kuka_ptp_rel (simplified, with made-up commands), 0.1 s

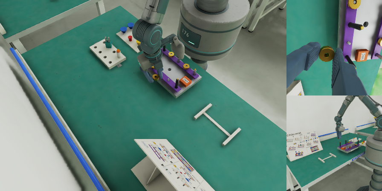R joints -14 39 107 8 44 -67, 503 143 968, -18 6 -98, -95 25 19, 29. Torso joints 281. Base. Camera 872 547 1652, -31 -45 -84, -79 61 -3

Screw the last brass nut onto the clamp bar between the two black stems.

PTP_REL {A1 -0.52, A2 -0.40, A3 0.79, A4 -1.08, A5 -0.01, A6 -2.80}
GRIP(0.4)
